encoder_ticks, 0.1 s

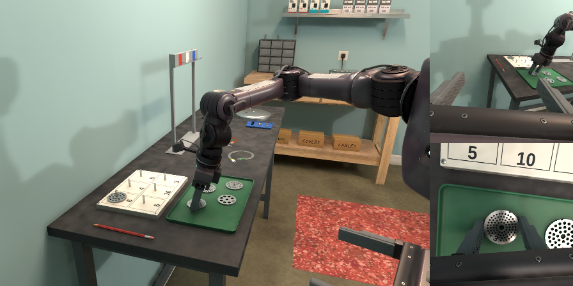R joints 77 69 -83 95 -74 -16 -45, 518 -405 19, 24 -10 -97, -37 -93 0, 53. L joints -11 15 13 135 -62 -6 -137, 442 73 192, 58 -81 -7, -81 -59 6, 110. Torso joints 647. Camera 709 350 495, -29 -89 -36, -95 31 2
2920,2838,1106,3128,1201,1868,1533,53,1921,2220,2194,3579,1338,1984,494,110,647

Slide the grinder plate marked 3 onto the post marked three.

2925,2840,1110,3130,1193,1870,1536,43,1921,2220,2194,3579,1338,1984,493,110,648
